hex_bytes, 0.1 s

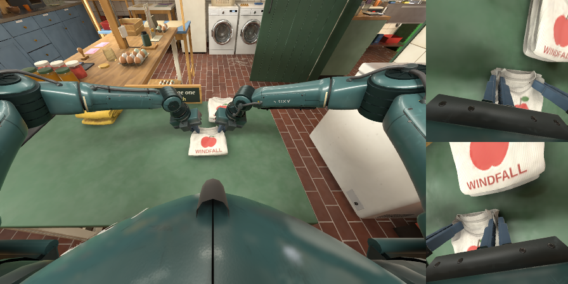R 38 442 440, -29 92 26, 96 28 7, 8. L -76 444 439, 28 92 26, 96 -27 -6, 7. Base. Head 0 50. Camera 463, 0 76 64, 100 0 0

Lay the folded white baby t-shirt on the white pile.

8057FB7BD8267EE7F2EFF80180F7CD800800800F04800800800800800
